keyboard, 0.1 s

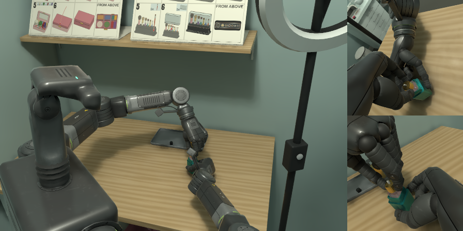R 36 787 991, -51 50 70, 81 0 59, 16, tips 15 26 124, 15 69 125, 7 45 63, -10 43 55, -22 42 51. L 36 734 994, 0 100 1, -49 0 87, 4, tips 16 -33 124, 15 -61 125, 7 -44 63, -10 -42 56, -22 -41 51. Base. Camera 1616, -2 49 87, 100 5 0

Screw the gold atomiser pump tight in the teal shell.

R> x15 L> d1 e11 x4
